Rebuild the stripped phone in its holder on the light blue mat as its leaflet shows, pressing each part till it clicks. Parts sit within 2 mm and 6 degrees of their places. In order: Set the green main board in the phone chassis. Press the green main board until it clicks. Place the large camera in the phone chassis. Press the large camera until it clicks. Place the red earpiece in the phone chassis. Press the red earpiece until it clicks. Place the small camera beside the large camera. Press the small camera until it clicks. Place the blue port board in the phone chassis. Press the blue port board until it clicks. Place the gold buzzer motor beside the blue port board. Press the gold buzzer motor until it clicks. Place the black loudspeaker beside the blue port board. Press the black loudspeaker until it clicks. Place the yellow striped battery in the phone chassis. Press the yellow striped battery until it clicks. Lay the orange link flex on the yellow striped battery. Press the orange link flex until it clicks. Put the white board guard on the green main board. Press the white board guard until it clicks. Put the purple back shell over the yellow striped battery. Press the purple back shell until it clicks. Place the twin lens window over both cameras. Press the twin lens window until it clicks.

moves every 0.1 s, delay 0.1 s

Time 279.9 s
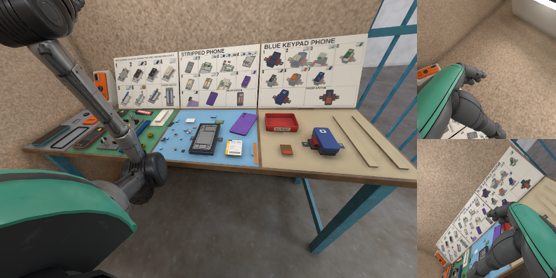C540 R577523290418502558558510581096t515488623i521606624m504606625r487607622l472604602e600581181 L448478361547487587587523456096t515512623i521394624m504394625r487393622l472396602e451576314 E535530

hold
B502501502
B506504507
L500500501 B513508514
B519512521
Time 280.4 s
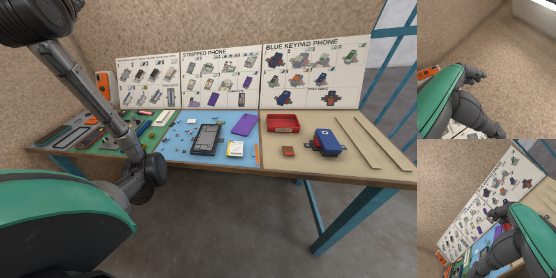C540 R577523290418501558558510581096t515488623i521606624m504606625r487607622l472604602e600581181 L448478361547487587587523456096t515512623i521394624m504394625r487393622l472396602e452576314 E535530

B525515527
B530519533
B535522538
B537524541
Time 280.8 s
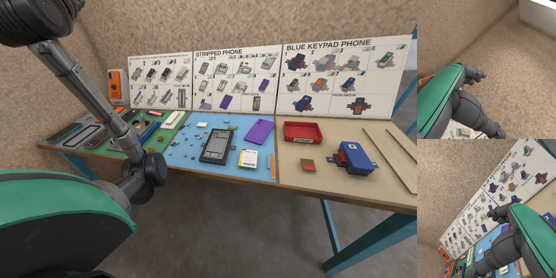C540 R577523290418502558558510581096t515488623i521606624m504606625r487607622l472604602e600581182 L448478361547487587587523456096t515512623i521394624m504394625r487393622l472396602e451576314 E535530

B539525544
B541526545
B541526546
B540526544
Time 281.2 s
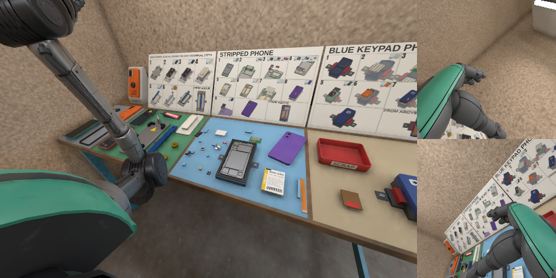C540 R577523290418502558558510581096t515488623i521606624m504606625r487607622l472604602e600581181 L448478361547488587587523456096t515512623i521394624m504394625r487393622l472396602e451575314 E535530

B538524542
B535522538
B530519534
B526516528
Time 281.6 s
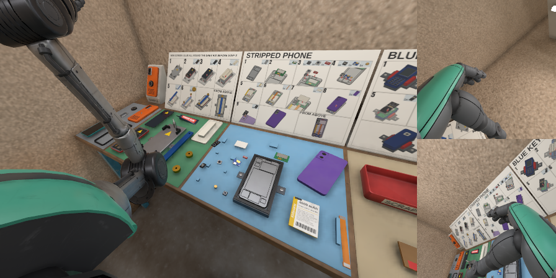C540 R577524290418502558558510581096t515488623i521606624m504606625r487607622l472604602e600581181 L448478361547488587587523456096t515512623i521394624m504394625r487393622l472396602e451575313 E535530

B520512522
B514509515
B507504508
hold
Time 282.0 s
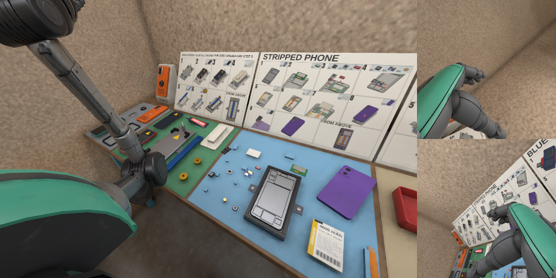C540 R577524290418502558557510581096t515488623i521606624m504606625r487607622l472604602e601581181 L448478361547488587587523456096t515512623i521394624m504394625r487393622l472396602e451575313 E535530

hold
hold
hold
hold
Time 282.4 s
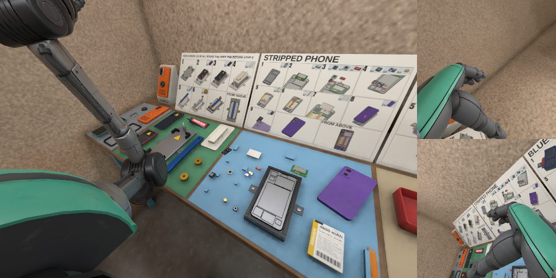C540 R577523290418502558558510581096t515488623i521606624m504606625r487607622l472604602e600581182 L448478361547487587587523456096t515512623i521394624m504394625r487393622l472396602e451575314 E535530

hold
hold
hold
E488503
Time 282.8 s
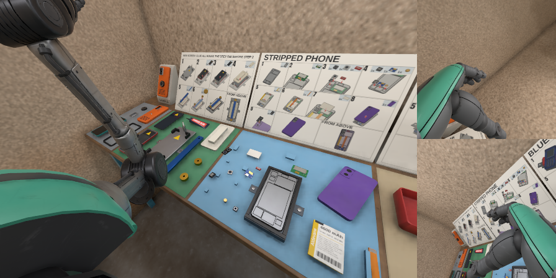C540 R577523290418502558558510581096t515488623i521606624m504606625r487607622l472604602e600581181 L448478361547487587587523456096t515512623i521394624m504394625r487393622l472396602e451575314 E535530

E461509
E427516
E399523
E387525
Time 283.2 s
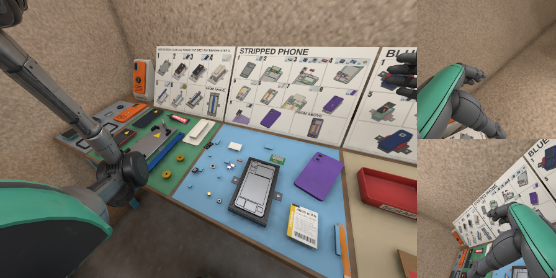C543 R565522303410502543543510590096t515488623i521606624m504606625r487607622l472604602e607579199 L426477351532487594593523471096t515512623i521394624m504394625r487393622l472396602e437574304 E525532

E396523
E425517
hold
hold
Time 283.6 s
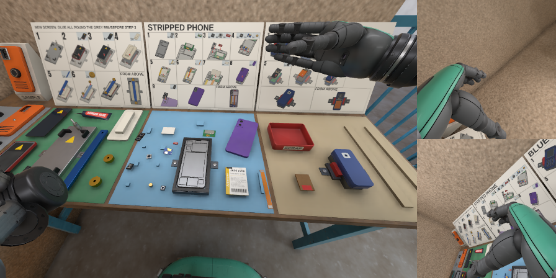C550 R531520323400502505505510599096t515488623i521606624m504606625r487607622l472604602e609577243 L384474313493487599597523510096t515512623i521394624m504394625r487393622l472396602e412572274 E502537

hold
hold
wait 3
Lm500502500
Li498500500m500519499r500511501l500502501
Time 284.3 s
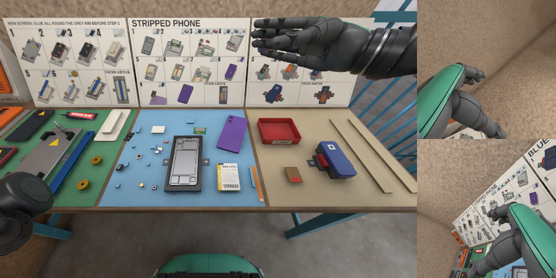C550 R527519324400502501501510599096t515488623i521606624m504606625r487607622l472604602e608577247 L381474309490487599597523513096t515512623i521394624m504394625r487393622l472396602e410571271 E500538

Li496500500m500544485r500542494l502524507
Li495500500m502554462r502563467l506554496
Lm502540457r503550448l507560468
Li498500500m502517470l505537455
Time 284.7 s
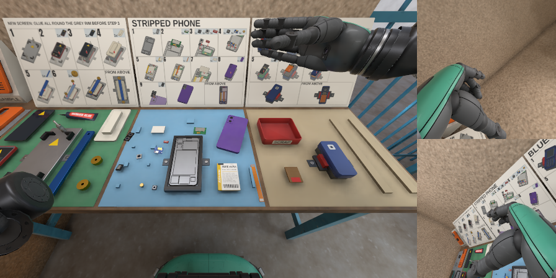C550 R527519324400502501501510599096t515488623i521606624m504606625r487607622l472604602e608577247 L381474309490487599597523513073t515512623i516396624m505452590r489458590l477451597e410571271 E500538

Ll501510466
Lm500501494l500500486
Lm500500495r500499495l500499494
L502499501
